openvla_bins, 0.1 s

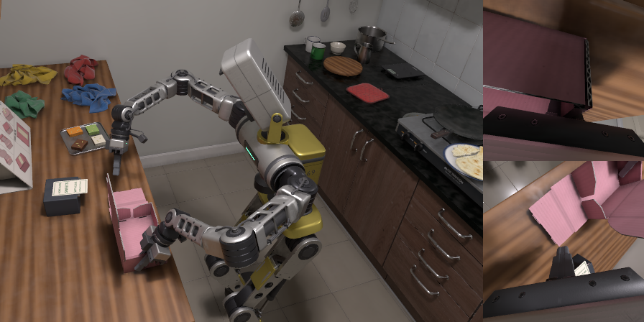R -447 39 1589, -15 98 12, 9 13 -99, 0. L -319 322 1381, -63 70 32, 36 64 -68, 9. Base. Camera 1141, 8 -79 -60

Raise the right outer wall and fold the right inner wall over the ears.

123 136 142 122 132 127 0 129 128 127 134 126 131 0 128 128 128
